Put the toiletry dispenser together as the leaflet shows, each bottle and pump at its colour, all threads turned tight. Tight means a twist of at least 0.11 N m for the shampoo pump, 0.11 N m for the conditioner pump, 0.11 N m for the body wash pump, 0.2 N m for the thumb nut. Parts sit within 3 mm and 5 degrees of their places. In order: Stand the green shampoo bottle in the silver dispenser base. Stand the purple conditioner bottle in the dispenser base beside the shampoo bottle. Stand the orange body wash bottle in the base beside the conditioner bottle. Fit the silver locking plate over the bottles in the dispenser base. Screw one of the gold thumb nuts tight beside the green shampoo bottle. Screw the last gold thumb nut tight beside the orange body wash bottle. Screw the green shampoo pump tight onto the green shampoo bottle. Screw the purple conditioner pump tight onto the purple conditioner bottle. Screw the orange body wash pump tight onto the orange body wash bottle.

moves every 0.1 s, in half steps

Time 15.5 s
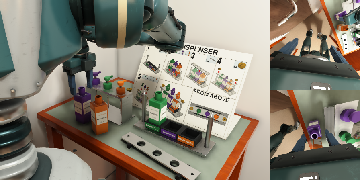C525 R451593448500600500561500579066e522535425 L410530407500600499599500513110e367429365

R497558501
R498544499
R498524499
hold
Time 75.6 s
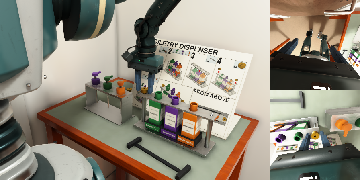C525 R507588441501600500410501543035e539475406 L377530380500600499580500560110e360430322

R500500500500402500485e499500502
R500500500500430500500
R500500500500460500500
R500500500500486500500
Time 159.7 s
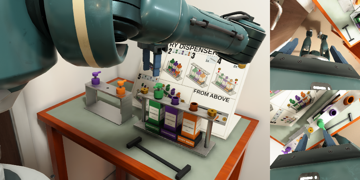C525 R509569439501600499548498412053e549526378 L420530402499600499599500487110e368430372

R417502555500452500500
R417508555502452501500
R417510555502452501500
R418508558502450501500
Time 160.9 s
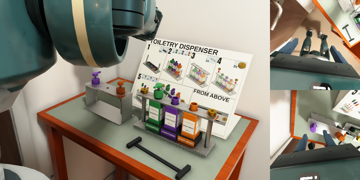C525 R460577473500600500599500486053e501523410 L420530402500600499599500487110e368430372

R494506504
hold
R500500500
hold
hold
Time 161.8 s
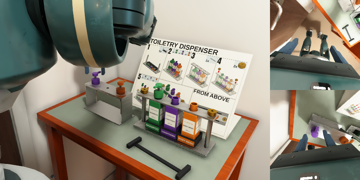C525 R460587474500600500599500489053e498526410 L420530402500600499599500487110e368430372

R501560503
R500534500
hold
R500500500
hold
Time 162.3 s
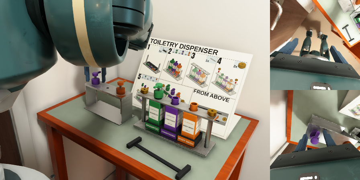C525 R460593474500600500599500489053e496529409 L420530402500600499599500487110e368430372

R500500500500500500474
hold
hold
hold
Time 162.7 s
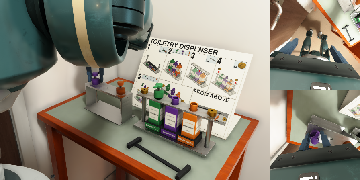C525 R460593474500600500599500489033e496529409 L420530402500600499599500487110e368430372

hold
hold
hold
R500500500500500500493
R500500500500500500504
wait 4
R500458500
R501414498
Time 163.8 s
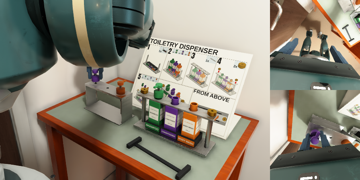C525 R460587474500600500599500489032e497528409 L420530402500600499599500487110e368430372

R501392498
R504396497498494499500
R507404495498474499500
R517420488500450500500
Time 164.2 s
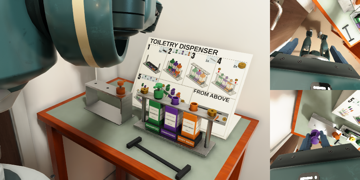C525 R461565473500600500600500502032e502518411 L420530402500600499599500487110e368430372

R534438476500436500500
R547452467500430500500
R554464462500428500500
R558472459500426500500
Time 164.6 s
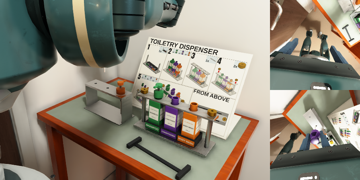C525 R471555466500600500585500552032e515514408 L420530402500600499599500487110e368430372

R560478458500426500500
R561480456501426498500
R561482456499428497500e563484466
R561482456498428499500e563480462
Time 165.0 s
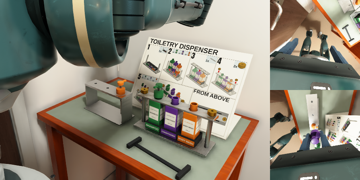C525 R484551456500600500545500589032e530512401 L420530402500600499599500487110e368430372

R560482458500428500500e560484458
R560484458500426500500
R560482458501426498500
R561482456499428497500
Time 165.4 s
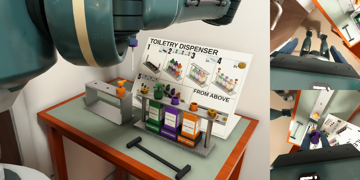C525 R498547447500600501491499600032e542509391 L420530402500600499599500487110e368429372

R561482456498428499500
R560482458500428500500
R560482458501426498500
R560484456501426498500
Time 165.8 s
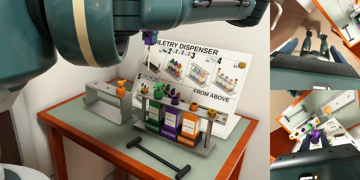C525 R511543437500600500440500580032e552507380 L420530402500600499599500487110e368429372

R561486456498428499500
R563490457498426499500
R560502458501426498500
R558518459501428498500
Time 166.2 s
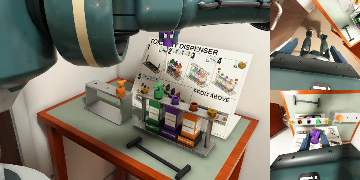C525 R524542428500600500407500537032e559507366 L420530402500600499599500487110e368429372

R550542466500440500500
R539564475500454500500
R523566485498476499500
R510552494498492499500
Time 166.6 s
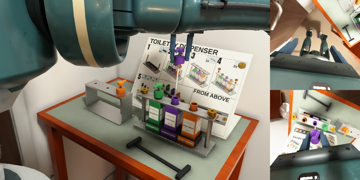C525 R531555423500600499401500510032e563509356 L420530402500600499599500487110e368429372

R503528499
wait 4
R500500500
hold
hold
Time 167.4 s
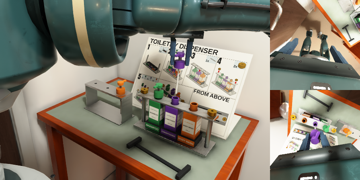C525 R531557422500600499401500510032e563510355 L420530402500600499599500487110e368429372

R497532501501496498500
R496566500499492497500
R496584500
R500582500
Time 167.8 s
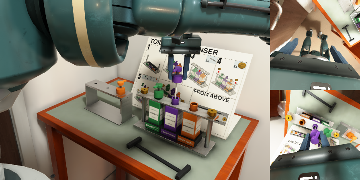C525 R531571422501600499400501507032e562513356 L420530402500600499599500487110e368429372

R500574500
R500558500e497506505
R500534500e498502504
hold
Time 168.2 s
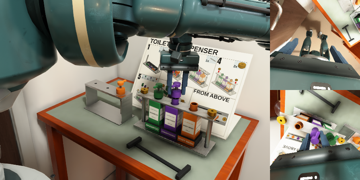C525 R531581422501600499400501507032e562515356 L420530402500600499599500487110e368429372

hold
hold
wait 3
R500502500
R499504502
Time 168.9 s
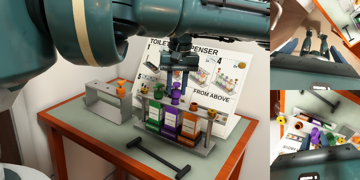C525 R531581422501600499400501507032e562515356 L420530402500600499599500487110e368429372

R499508502500502500500
R500510500
R501510498
R500510500
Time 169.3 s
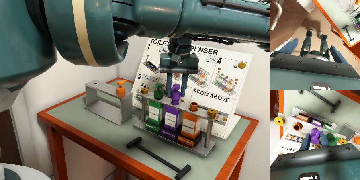C525 R531583422501600499400501507032e562516356 L420530402500600499599500487110e368429372

R500512500
R500512500
R500512500
R500510500
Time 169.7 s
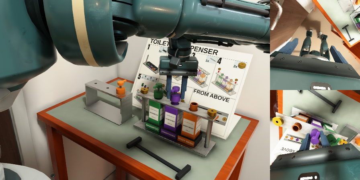C525 R530585423501600499400501507032e562517357 L420530402500600499599500487110e368429372

R501500498
hold
hold
R500500500
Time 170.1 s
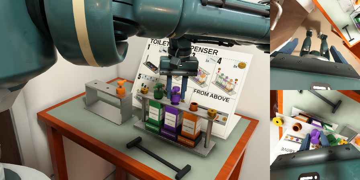C525 R531585422501600499400501507032e562517356 L420530402500600499599500487110e368429372

hold
hold
R500500500499542502500
R500500500499586502500
R500500500500604500500
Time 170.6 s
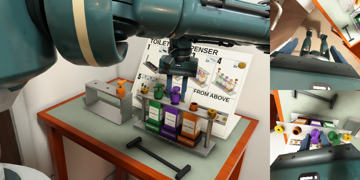C525 R531585422501600499407501538032e562517356 L420530402500600499599500487110e368429372

R499500502500604500500
R499500502500604500500
R500500500500604500500
R500500500500604500500
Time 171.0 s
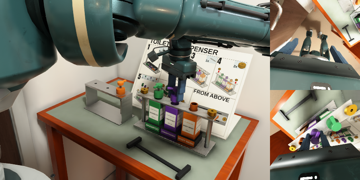C525 R531585423500600498460502592032e561518356 L420530402500600499599500487110e368429372

R500500500501604498500
R500500500501604498500
R500500500500604500500e500500500
R500500500500606500500
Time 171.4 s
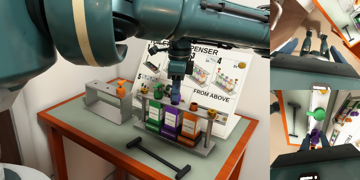C525 R530585423501600499537501593032e561519356 L420530402500600499599500487110e368429372

R500500500500606500500
R500500500500604500500
R500500500498604499500
R500500500498604499500
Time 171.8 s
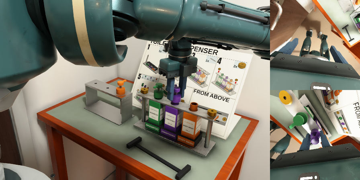C525 R531585423501600499592500539032e561520356 L420530402500600499599500487110e368429372

R500500500500604500500e500500500
R501500498500604500500
R501500498500604500500
R500500500498604499500
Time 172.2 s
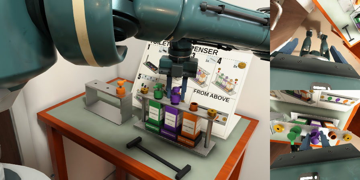C525 R531585423500600499593499463032e561520356 L420530402500600499599500487110e368429372

R500500500498604499500
R500500500499604497500
R501500498499604497500
R501500498498604499500e501500498
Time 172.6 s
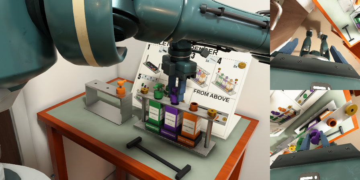C525 R531586423501600499540499409032e561521356 L420530402500600499599500487110e368429372

R501500498498604499500
R499500497498604499500
R498500499500604500500
R500500500500604500500
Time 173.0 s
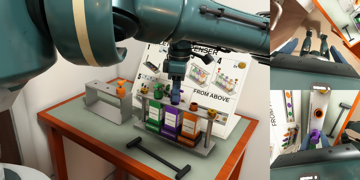C525 R531586423501600499465499406032e561522355 L420530402500600499599500487110e368429372

R500500500500598500500
R500500500500562500500
hold
hold
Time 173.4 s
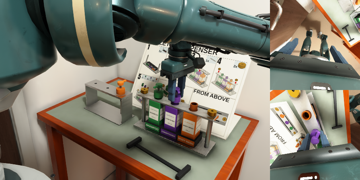C525 R531586423501600499426500433032e561523355 L420530402500600499599500487110e368429372

hold
R501500498500500500533
hold
hold
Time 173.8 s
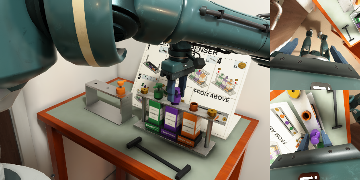C525 R531586422501600499426500433045e561523355 L420530402500600499599500487110e368429372

hold
R499500502
hold
R500500500
hold
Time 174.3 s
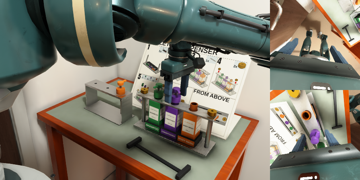C525 R531586423501600499426500433065e561523355 L420530402500600499599500487110e368429372

R500500500500478500500e501492503
R500498500499440502500
R500498500500414500500
R500498500500404500500
